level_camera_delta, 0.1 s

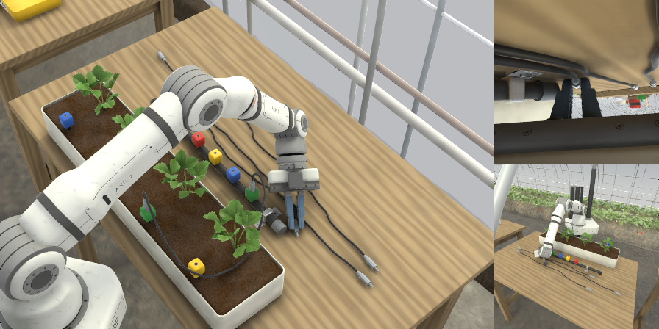R 123 1237 863, 7 57 -82, 100 0 8, 10. Base. Camera 1252, 1 77 64, 100 -1 0

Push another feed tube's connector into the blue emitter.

R500492501501500502490 B500500500
